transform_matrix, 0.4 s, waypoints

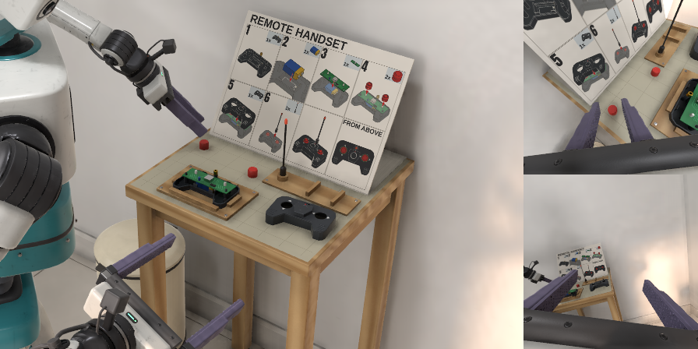R 274 -341 244, 82 56 -7, 50 -78 -38, 128. L 482 375 62, 64 -10 -76, -15 -99 1, 42. Base. Camera 1 -1267 1051, 30 78 -55, 94 -34 4
right matrix: 0.269 0.498 0.824 0.274 -0.281 -0.778 0.562 -0.341 0.921 -0.383 -0.070 0.244; gripper: 0.128
left matrix: 0.753 -0.154 0.640 0.482 -0.114 -0.988 -0.104 0.375 0.648 0.006 -0.761 0.062; gripper: 0.042
base: 0.000 0.000 0.000

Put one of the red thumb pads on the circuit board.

left matrix: 0.754 -0.152 0.639 0.495 -0.118 -0.988 -0.096 0.372 0.646 -0.003 -0.763 0.025
